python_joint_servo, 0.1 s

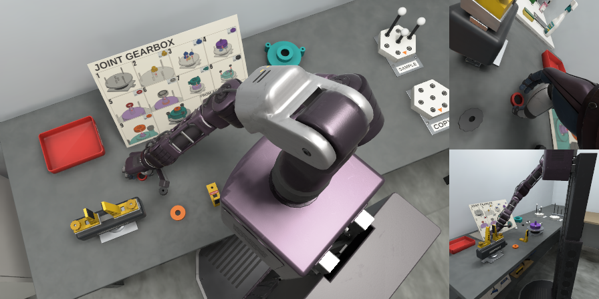R joints 43 1 -108 47 17 -18 57, 431 98 21, 0 -1 -100, 70 71 -1, 35, tips 13 16 104, 20 63 105, 5 63 105, -8 34 55, -18 33 50. Torso joints 926. Base. Camera 25 157 1207, 22 -23 -95, -73 -69 0
arm.servo_j([0.745, 0.012, -1.880, 0.813, 0.294, -0.319, 0.998])
arm.gripper.move(0.035)
arm.move_thumb(0.013, 0.016, 0.104)
arm.move_index(0.020, 0.063, 0.105)
arm.move_middle(0.005, 0.063, 0.105)
arm.move_ring(-0.008, 0.034, 0.055)
arm.move_little(-0.018, 0.033, 0.050)
torso.move(0.926)
base.move(0.000, 0.000, 0.000)

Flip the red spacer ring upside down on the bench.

arm.servo_j([0.728, -0.014, -1.883, 0.744, 0.298, -0.280, 0.990])
arm.gripper.move(0.028)
arm.move_thumb(0.013, 0.020, 0.104)
arm.move_index(0.020, 0.059, 0.105)
arm.move_middle(0.005, 0.058, 0.105)
